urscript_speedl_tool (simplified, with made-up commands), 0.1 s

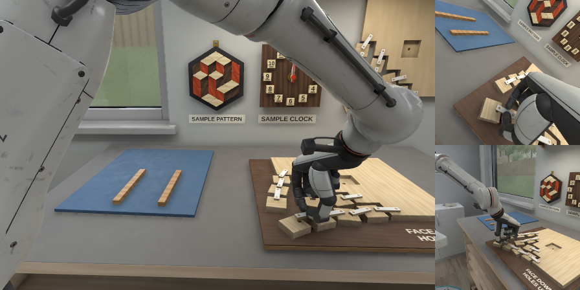R 202 349 526, -2 100 -4, -21 4 98, 0, tips 24 51 155, 26 79 157, 9 64 89, -15 60 80, -31 60 73. Base. Camera 389, 0 32 95, 100 1 0

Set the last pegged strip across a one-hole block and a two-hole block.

speedl(in_tool([0.001, 0.001, 0.020, 0.00, 0.00, 0.00]), a=5)
rq_move(254)
set_thumb([0.000, 0.000, 0.000])
set_index([0.000, 0.000, 0.000])
set_middle([0.000, 0.000, 0.000])
set_ring([0.000, 0.000, 0.000])
set_little([0.000, 0.000, 0.000])
set_base([0.000, 0.000, 0.00])
